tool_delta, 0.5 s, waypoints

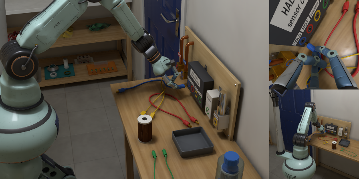R 165 849 1378, 61 78 -14, -79 57 -24, 16, tips 0 25 111, 11 6 149, -8 8 147. Base. Camera 920, -2 53 85, 100 3 0

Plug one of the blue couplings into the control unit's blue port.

R509497493490497493485t500500499i487494493m512503495
